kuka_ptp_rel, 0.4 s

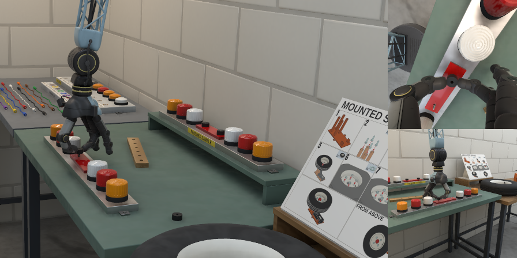R joints -12 78 4 111 30 -8 -27, 497 129 897, -4 0 -100, 98 17 -4, 21, tips 0 -24 158, 30 95 177, 0 20 160, -30 96 176. Torso joints 934. Camera -478 -1518 1448, 64 73 -24, 76 -65 5

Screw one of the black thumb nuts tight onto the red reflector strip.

PTP_REL {A1 -0.01, A2 0.85, A3 0.04, A4 -0.74, A5 -0.09, A6 -0.12, A7 0.06}
GRIP(5.9)
